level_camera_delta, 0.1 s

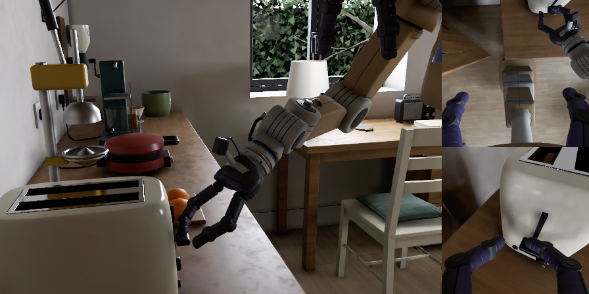R -49 294 589, -66 60 -46, -58 0 82, 28, tips 0 -23 146, 0 22 146. L 155 9 501, 0 100 0, -20 0 98, 126, tips 0 75 146, 0 -74 147. Camera 412, 0 25 97, 100 2 0

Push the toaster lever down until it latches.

R500513500500500500501t500500500i500501501 L500500500500500500500
